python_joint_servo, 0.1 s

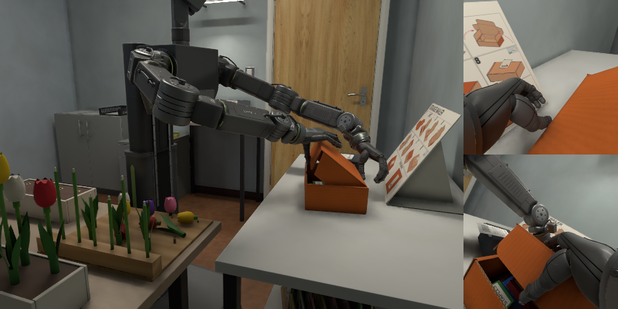R joints 72 38 -94 97 23 -12 65, 574 4 183, 24 49 -83, 64 56 52, 81, tips 13 -11 103, 17 89 104, 3 90 105, -10 90 102, -23 86 87. L joints 67 10 -72 36 89 -33 9, 716 29 115, -3 -50 -86, -98 17 -7, 24, tips 12 -21 104, 18 -58 105, 4 -58 105, -10 -59 102, -24 -60 92. Torso joints 728. Base. Camera 819 -1019 413, -47 85 -23, 88 48 0
right.servo_j([1.252, 0.671, -1.643, 1.696, 0.395, -0.205, 1.126])
right.gripper.move(0.081)
right.move_thumb(0.013, -0.011, 0.103)
right.move_index(0.017, 0.089, 0.104)
right.move_middle(0.003, 0.090, 0.105)
right.move_ring(-0.010, 0.090, 0.102)
right.move_little(-0.023, 0.086, 0.087)
left.servo_j([1.161, 0.178, -1.253, 0.628, 1.560, -0.579, 0.160])
left.gripper.move(0.024)
left.move_thumb(0.012, -0.021, 0.104)
left.move_index(0.018, -0.058, 0.105)
left.move_middle(0.004, -0.058, 0.105)
left.move_ring(-0.010, -0.059, 0.102)
left.move_little(-0.024, -0.060, 0.092)
torso.move(0.728)
base.move(0.000, 0.000, 0.000)

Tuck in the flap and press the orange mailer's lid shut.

right.servo_j([1.216, 0.658, -1.612, 1.659, 0.368, -0.176, 1.120])
right.move_thumb(0.011, -0.008, 0.104)
right.move_index(0.017, 0.089, 0.105)
right.move_middle(0.003, 0.090, 0.106)
right.move_little(-0.023, 0.088, 0.085)
left.servo_j([1.161, 0.178, -1.253, 0.628, 1.560, -0.578, 0.162])
left.gripper.move(0.026)
left.move_thumb(0.013, -0.019, 0.105)
left.move_index(0.017, -0.059, 0.105)
left.move_ring(-0.011, -0.059, 0.102)
